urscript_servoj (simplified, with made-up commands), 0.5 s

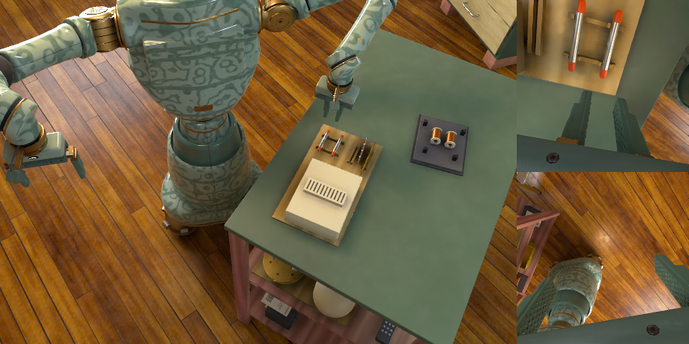R joints 120 52 -86 81 -139 146 153, 522 -355 1150, 0 0 -100, 0 -100 0, 110. L joints 7 110 -7 137 121 -83 32, 321 365 966, -1 0 -100, -61 -80 0, 26. Torso joints 292. Base. Camera 1148 -26 2014, -54 11 -84, 19 98 1
right: servoj([2.0858, 0.9025, -1.4996, 1.4074, -2.4189, 2.5429, 2.6694])
right: rq_move(0)
left: servoj([0.1193, 1.9156, -0.1141, 2.3980, 2.1158, -1.4471, 0.5555])
left: rq_move(196)
set_torso([0.292])
set_base([0.000, 0.000, 0.0000])

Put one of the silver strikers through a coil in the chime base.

left: servoj([-0.0409, 1.8566, -0.0373, 2.3765, 1.9990, -1.4189, 0.5708])
set_base([0.000, 0.000, -0.0003])
